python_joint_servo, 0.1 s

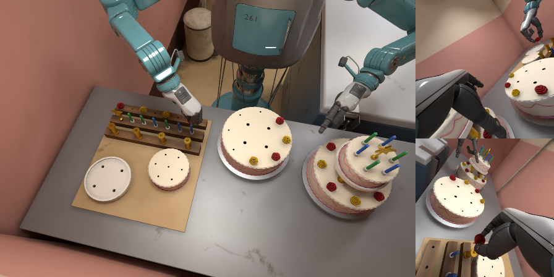R joints 84 48 -76 96 90 -60 -12, 530 -163 179, -1 0 -100, 53 85 -1, 11, tips 15 28 124, 15 65 125, 7 45 62. L joints 12 72 -14 134 44 -36 36, 462 241 193, 39 -28 -88, -81 35 -47, 71, tips 15 12 123, 15 -104 124, 6 -44 75. Torso joints 329. Base. Camera 914 -22 842, -44 -10 -89, -22 98 0
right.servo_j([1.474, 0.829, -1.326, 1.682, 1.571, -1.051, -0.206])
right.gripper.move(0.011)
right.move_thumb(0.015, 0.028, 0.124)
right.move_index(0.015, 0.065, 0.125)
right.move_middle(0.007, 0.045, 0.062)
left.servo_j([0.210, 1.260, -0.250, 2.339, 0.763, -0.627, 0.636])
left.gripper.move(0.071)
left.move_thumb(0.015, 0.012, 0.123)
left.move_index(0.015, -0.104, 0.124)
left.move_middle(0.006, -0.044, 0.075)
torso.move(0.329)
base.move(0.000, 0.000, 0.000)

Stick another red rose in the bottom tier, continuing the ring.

right.servo_j([1.502, 0.676, -1.362, 1.603, 1.510, -1.033, -0.120])
right.gripper.move(0.000)
right.move_thumb(0.016, 0.041, 0.121)
right.move_index(0.017, 0.052, 0.122)
left.servo_j([0.207, 1.259, -0.251, 2.336, 0.762, -0.622, 0.634])
left.move_index(0.015, -0.106, 0.124)
left.move_middle(0.007, -0.044, 0.075)
torso.move(0.330)
